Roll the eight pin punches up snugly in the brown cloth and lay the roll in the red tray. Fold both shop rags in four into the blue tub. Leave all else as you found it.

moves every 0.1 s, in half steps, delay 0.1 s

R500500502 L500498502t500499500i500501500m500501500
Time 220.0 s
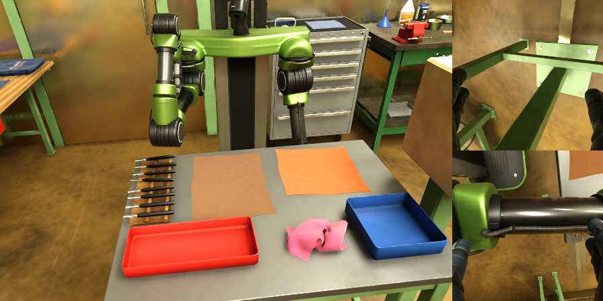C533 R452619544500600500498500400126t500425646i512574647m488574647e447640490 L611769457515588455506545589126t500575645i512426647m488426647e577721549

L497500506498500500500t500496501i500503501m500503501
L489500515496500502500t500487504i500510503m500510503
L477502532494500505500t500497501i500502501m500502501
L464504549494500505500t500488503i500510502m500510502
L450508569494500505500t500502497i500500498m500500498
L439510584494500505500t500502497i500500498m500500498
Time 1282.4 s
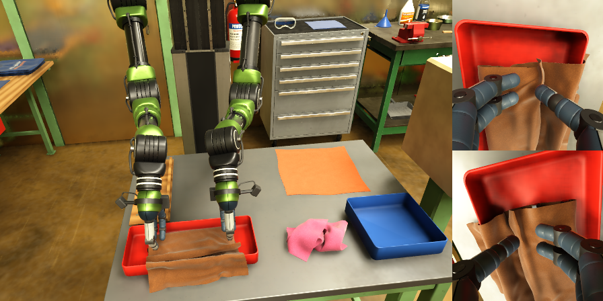C533 R452667396500599489501511599017t500483645i512517646m488517646e430613504 L497667402501599489508488401017t500517645i512483646m488483646e513621511

R518506527508498501500t500503499i500498499m500497499 L463506517510500501500t500497499i500503499m500502499
R520506526508498501500t500499500i500501500m500501500 L463506517510500501500t500501500i500499500m500499500
R518508525508500501500i500500501m500501501 L465508517510500501500i500500501m500500501
R516508523510500499500t500498501i500502501 L469508515508500501500t500502501i500498501m500498501
R512508521510500499500t500503499i500498499m500497499 L475508514508500499500t500496499i500503499m500503499
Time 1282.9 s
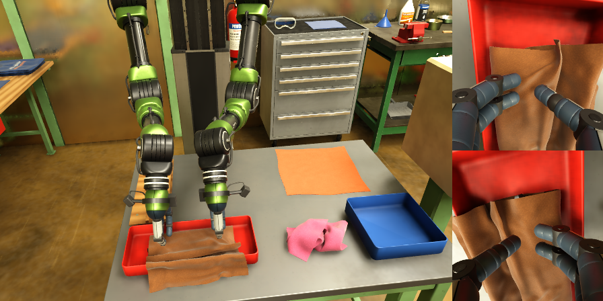C533 R455669400500600495500505600015t500483645i512516646m488516647e432613504 L490668405500600495508495400016t500517645i512484647m488484647e510620509

R510508517510498499500t500501501i500499500m500499500 L481508512508500499500t500499501i500501500m500501500
R505510514t500504499i500496499m500496499 L489508509t500496499i500505499m500505499
R503510512t500509497i500492498m500492498 L495510508t500501501i500500501m500500501
R501512510t500499500i500500501m500501500 L499512508i500499500
R501512508i500503501 L499512508
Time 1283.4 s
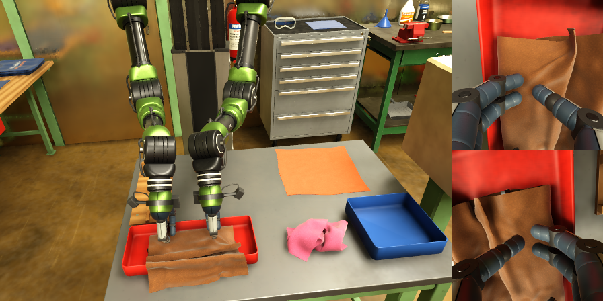C533 R457671403500600500499500600004t500490643i512511645m488510645e432613504 L488671406501600500508500400011t500514645i512486646m488486646e509619508

R501512506t500494502 L499512506t500501500i500499500m500499500
R499512506 L498512504
R499510506 L500510504
hold
R498504504 L500502504
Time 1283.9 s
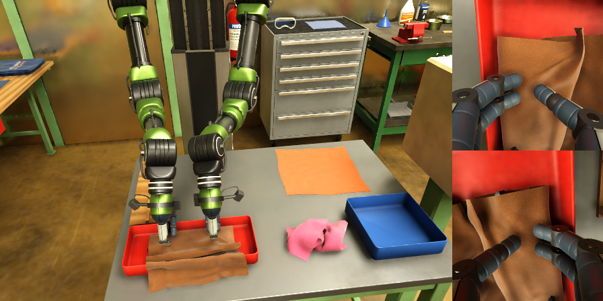C533 R457673404500600500499500600014t500484645i512515646m488515646e432613505 L487673407501600500508500400014t500516645i512485646m488485647e509619509

hold
L500500502
hold
hold
hold
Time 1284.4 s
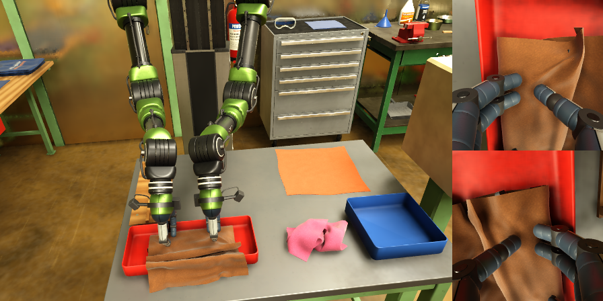C533 R457673404500600499499501600014t500484645i512515646m488515646e432613505 L487674407501600500508500400014t500516645i512485646m488485647e509619509

hold
Rt500499501
hold
hold
L500498500
